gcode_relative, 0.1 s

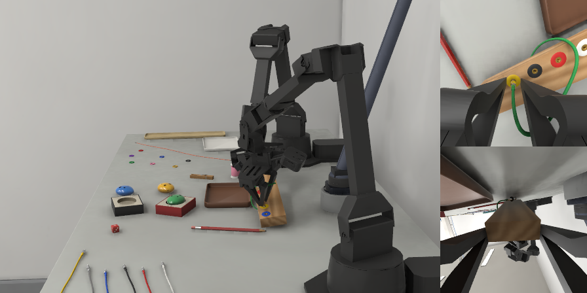R 190 -99 73, -2 98 -18, -99 1 14, 60. L 202 84 55, -13 -22 -97, -49 -84 25, 20. Camera 333 1450 527, -2 -97 -24, -100 3 -2

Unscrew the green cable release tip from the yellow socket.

T1 G91 G1 X0.0 Y0.0 Z0.0 A0.0 B0.0 C0.0 S55.3
T2 G91 G1 X0.0 Y0.0 Z0.0 A0.0 B0.0 C0.0 S16.8
